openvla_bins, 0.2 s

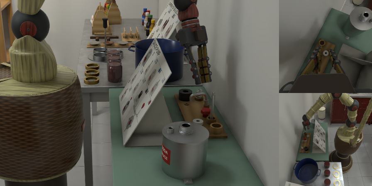R 218 -53 1448, 21 98 2, -84 19 -50, 24. Camera 1510, 1 -92 -39

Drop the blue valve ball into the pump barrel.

130 119 165 139 143 141 47
